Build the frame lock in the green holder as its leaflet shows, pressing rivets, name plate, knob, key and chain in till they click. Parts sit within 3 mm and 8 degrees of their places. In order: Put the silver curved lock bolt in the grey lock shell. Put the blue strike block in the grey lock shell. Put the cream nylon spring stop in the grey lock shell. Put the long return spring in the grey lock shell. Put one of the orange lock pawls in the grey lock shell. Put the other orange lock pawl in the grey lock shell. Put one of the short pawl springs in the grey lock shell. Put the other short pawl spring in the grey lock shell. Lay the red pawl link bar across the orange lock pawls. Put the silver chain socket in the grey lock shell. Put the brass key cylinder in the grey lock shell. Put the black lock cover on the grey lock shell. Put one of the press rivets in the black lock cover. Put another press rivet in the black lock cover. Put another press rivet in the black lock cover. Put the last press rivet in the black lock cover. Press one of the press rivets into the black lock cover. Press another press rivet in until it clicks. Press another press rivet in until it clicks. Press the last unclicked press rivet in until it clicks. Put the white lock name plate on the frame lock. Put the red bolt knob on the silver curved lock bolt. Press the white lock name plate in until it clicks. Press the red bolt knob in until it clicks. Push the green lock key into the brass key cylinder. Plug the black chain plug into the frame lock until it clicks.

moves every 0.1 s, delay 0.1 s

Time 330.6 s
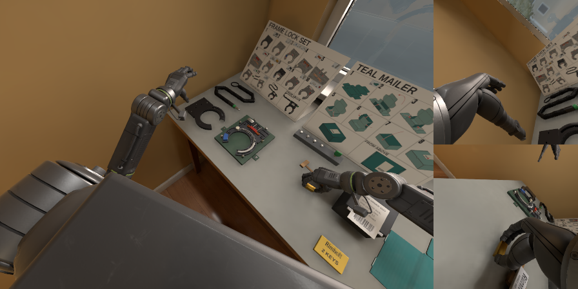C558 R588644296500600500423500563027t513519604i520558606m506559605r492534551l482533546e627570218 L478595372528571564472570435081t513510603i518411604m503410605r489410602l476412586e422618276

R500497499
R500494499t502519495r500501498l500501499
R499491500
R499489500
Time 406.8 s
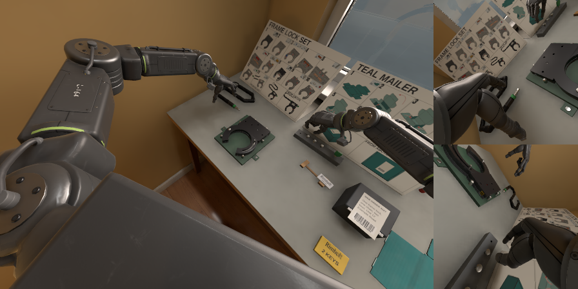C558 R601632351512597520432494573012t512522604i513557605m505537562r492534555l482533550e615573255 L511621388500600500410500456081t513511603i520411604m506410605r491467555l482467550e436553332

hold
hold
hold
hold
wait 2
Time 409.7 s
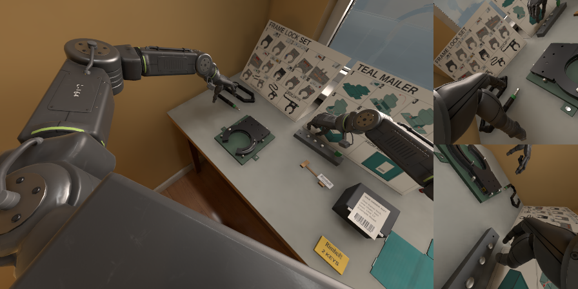C558 R602634350513597520432494573012t512522604i513557605m505537562r492534555l482533550e615574254 L511621388500600500410500456081t513511603i520411604m506410605r491467555l482467550e436553332

R494515495
R496511497
hold
R499502499
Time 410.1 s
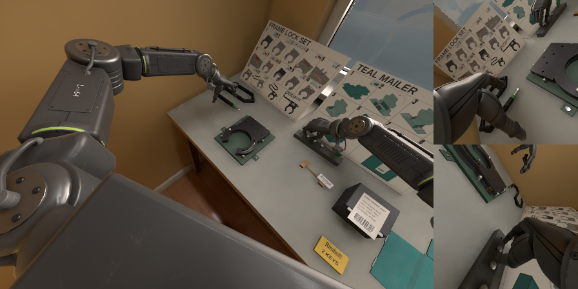C558 R600639349513597520432494573012t512522604i513557605m505537562r492534555l482533550e614576254 L511621388500600500410500456081t513511603i520411604m506410605r491467555l482467550e436553332

hold
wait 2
Rt500502500i500499500
Rt500505500i500496500
hold
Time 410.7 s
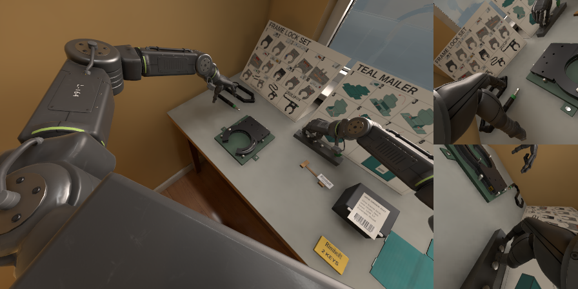C558 R600640349513597520432494573011t512523604i513557605m505537562r492534555l482533550e614576254 L511621388500600500410500456081t513511603i520411604m506410605r491467555l482467550e436553332

Rt500504500i500496500
Rt500504500i500496500
Ri500496500
Rt500504500i500496500
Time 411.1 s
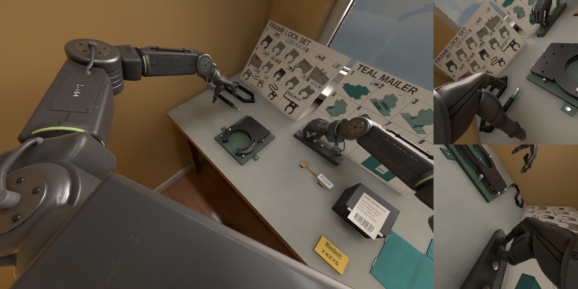C558 R600640349513597520432494573003t513528604i513552605m505537562r492534555l482533550e614576254 L511621388500600500410500456081t513511603i520411604m506410605r491467555l482467550e436553332

Rt500501500i501495500
Rt500502499i500497499l500500499
Rt501504498i501496498m500500498r500500499l500500498
Rt501507498i501496498m500500497r500500498
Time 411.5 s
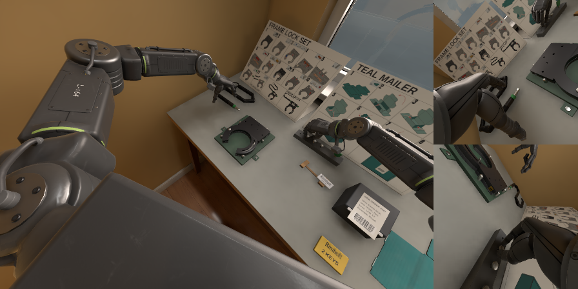C558 R600639349513597520432494573002t512528604i513549605m505537562r492534555l482533550e614576254 L511621388500600500410500456081t513511603i520411604m506410605r491467555l482467550e436553332

Rl500500498
Rm500500497r500500498l500500498
Rt500505499i500495499r499500498
Rl500501498
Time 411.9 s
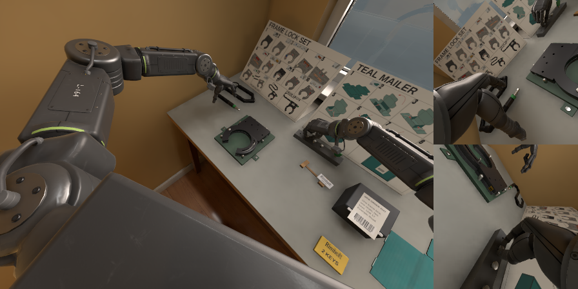C558 R600640349513597520432494573001t513530604i514550605m506537559r492534553l482533547e614576254 L511621388500600500410500456081t513511603i520411604m506410605r491467555l482467550e436553332

hold
hold
hold
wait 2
R499494498
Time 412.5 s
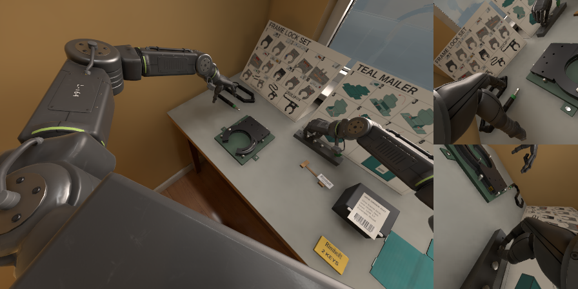C558 R600640349513597520432494573001t512529604i513549605m506537558r491534551l482534546e614576254 L511621388500600500410500456081t513511603i520411604m506410605r491467555l482467550e436553332

R498487499
R492477501
R483472504
R465474510501500501500
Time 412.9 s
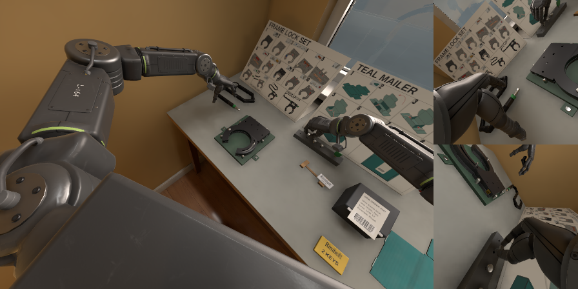C558 R599635349513597520432494573001t512529604i513549605m506537558r491534551l482534546e615574253 L511621388500600500410500456081t513511603i520411604m506410605r491467555l482467550e436553332

R449482515e490490521
R437490518e483493528
R433495519501500501500e478496532
R432498519e474499532
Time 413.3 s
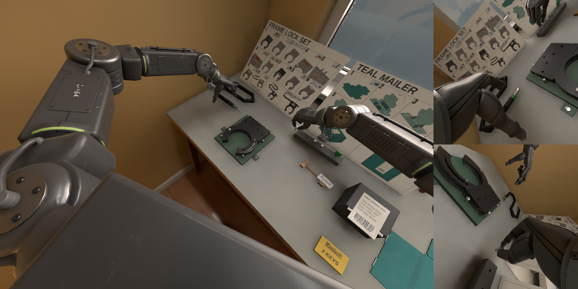C558 R582629355512597520432493573001t512530604i513549605m506537558r491534551l482534546e613570259 L511621388500600500410500456081t513511603i520411604m506410605r491467555l482467550e436553332

R432499519502500501500e470501533
R432499519502500501500e466502534
R432498519
R437499518501500501500
